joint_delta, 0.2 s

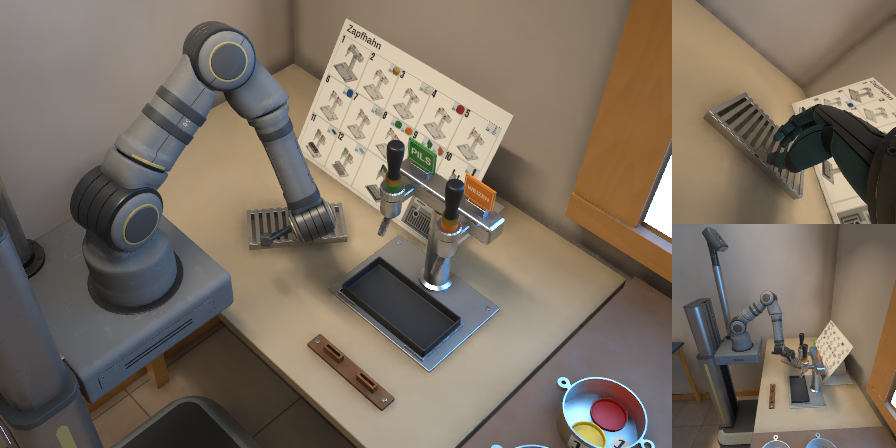R joints -6 46 -31 128 -79 -67 18, 394 -10 56, 12 16 -98, 58 79 20, 17, tips 13 24 105, 20 54 106, 6 54 105. Torso joints 575. Base. Camera -297 -809 1198, 48 48 -73, 72 -70 1

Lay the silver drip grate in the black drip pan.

R508523512492521500487500t500500500i500500500m500500500 B500500500
